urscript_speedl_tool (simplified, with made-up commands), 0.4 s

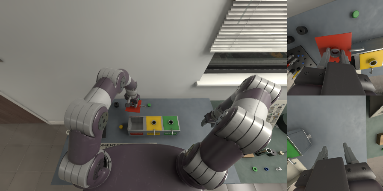R 425 791 316, -1 100 1, 99 1 -11, 52. L -77 788 468, 0 100 -1, 90 0 -43, 33. Base. Head 0 55. Camera 1741, 0 82 57, 100 0 0

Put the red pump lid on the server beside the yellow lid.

right: speedl(in_tool([0.000, 0.000, 0.000, 0.00, 0.00, 0.00]), a=5)
right: rq_move(114)
left: speedl(in_tool([-0.049, 0.040, 0.004, -0.01, 0.01, 0.72]), a=5)
left: rq_move(181)
set_base([0.000, 0.000, 0.000])
set_head([0.00, 0.00])
